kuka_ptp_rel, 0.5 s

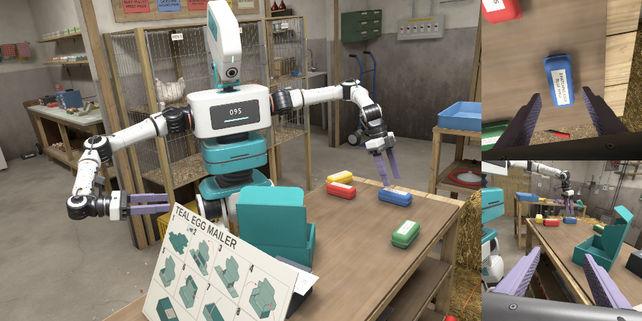R joints 63 75 -81 68 -12 94 -109, 420 -337 183, 0 98 -18, 100 0 0, 72. L joints 118 81 -124 105 -103 70 -128, 474 488 105, 31 15 -94, -43 90 0, 69. Torso joints 401. Base. Camera 1477 -338 671, -91 23 -34, 28 95 -10

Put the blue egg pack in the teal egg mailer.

R: PTP_REL {A1 -0.04, A2 0.00, A3 -0.01, A4 0.00, A5 0.01, A6 -0.01, A7 -0.06}
L: PTP_REL {A1 -10.07, A2 -1.43, A3 2.75, A4 -2.18, A5 -3.11, A6 -6.61, A7 1.89}
